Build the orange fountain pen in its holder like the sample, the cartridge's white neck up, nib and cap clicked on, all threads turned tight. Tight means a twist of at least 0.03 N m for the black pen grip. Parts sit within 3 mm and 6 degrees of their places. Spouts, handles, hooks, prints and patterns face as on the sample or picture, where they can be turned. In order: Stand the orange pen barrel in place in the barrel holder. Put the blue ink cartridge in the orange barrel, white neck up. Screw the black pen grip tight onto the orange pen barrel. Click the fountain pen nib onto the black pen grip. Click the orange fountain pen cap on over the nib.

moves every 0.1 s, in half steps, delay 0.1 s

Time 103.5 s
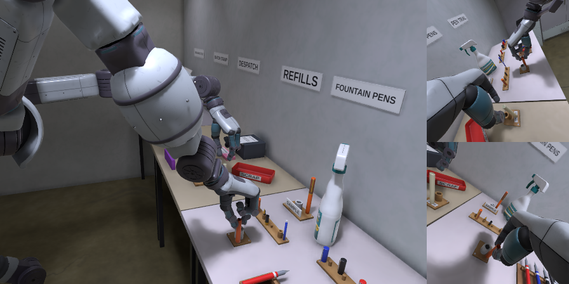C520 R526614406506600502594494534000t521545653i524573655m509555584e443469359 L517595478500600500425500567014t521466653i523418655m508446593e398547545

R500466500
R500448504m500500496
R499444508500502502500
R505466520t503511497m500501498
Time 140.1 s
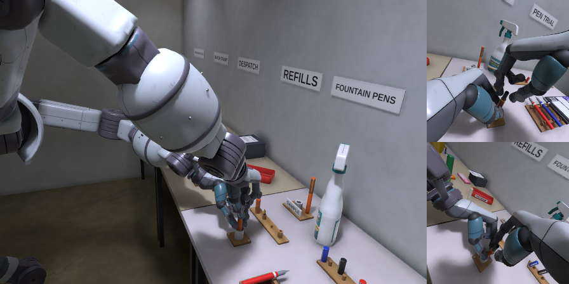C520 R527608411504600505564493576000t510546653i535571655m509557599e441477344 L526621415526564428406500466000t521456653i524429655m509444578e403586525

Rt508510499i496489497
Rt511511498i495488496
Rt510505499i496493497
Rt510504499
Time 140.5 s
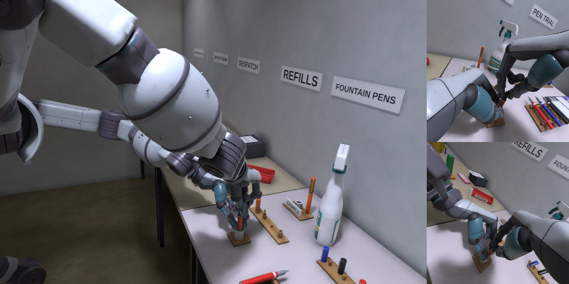C520 R527608411504600505564493576000t513553653i533566655m509557599e441477344 L526621415526564428406500466000t521456653i524429655m509444578e403586525

Ri497493497
Rt511505498i497493497
Ri496492496
Rt512507497i496492496
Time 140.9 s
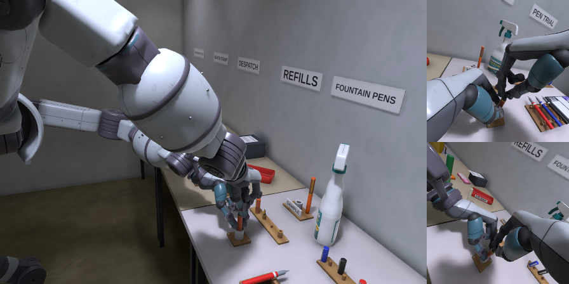C520 R528608411504600505564493576000t514552652i530567654m509557599e441478344 L526621415526564428406500466000t521456653i524429655m509444578e403586525

Ri497491496
Rt511507497
hold
Rt505492502i499505501
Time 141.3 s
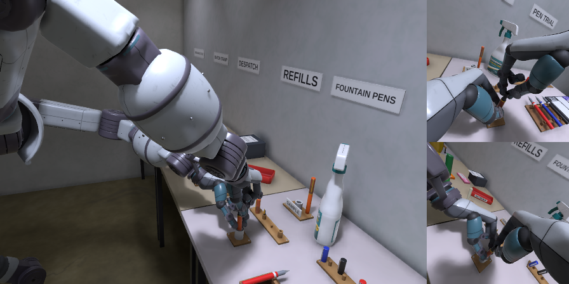C520 R528608411505600505564493576000t518553651i525568654m509557599e441478344 L526621415526564428406500466000t521457653i524429655m509444578e403586525

Rt504488502i498508501
Ri499508501
Rt498494501i503504500
Rt491501500i509499500
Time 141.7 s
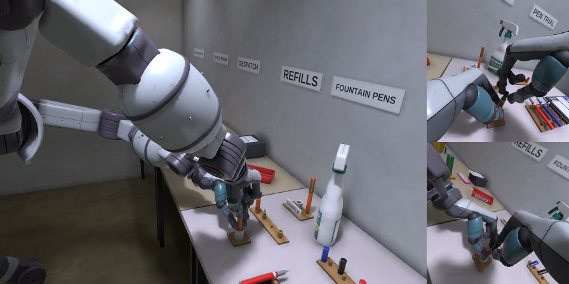C520 R527608411504600505564493576003t522542653i524575655m509557599e441477344 L526620415526564428406500466000t521456653i524429655m509444578e403586525

Rt488506500i511494500
Rt490507500i509493500
Rt498508500i503492499
Rt506510499i497491498
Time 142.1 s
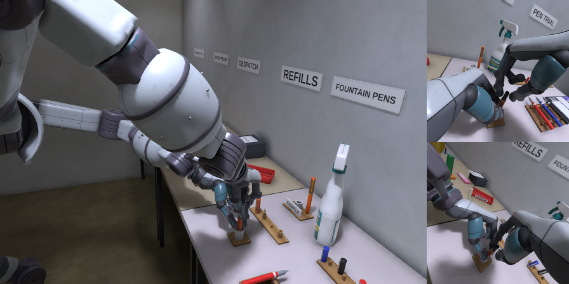C520 R527608411504600505564493576000t509547653i536570655m509557599e441477344 L526621415526564428406500466000t521456653i524429655m509444578e403586525

Rt511511498i495489496
Rt511506499i495492498
Ri496493498
hold
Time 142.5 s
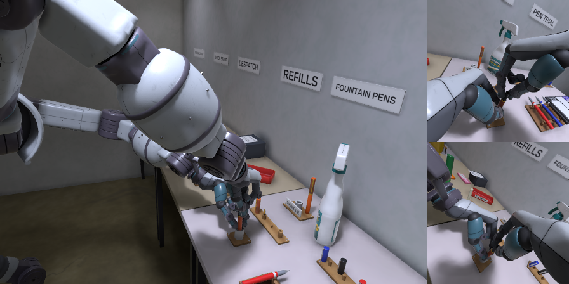C520 R527608411504600505564493576000t514552653i533567655m509557599e441477344 L526621415526564428406500466000t521456653i524429655m509444578e403586525

Rt510506498i497493496
Ri497492496
Rt511507497i496492496
Rt512508497
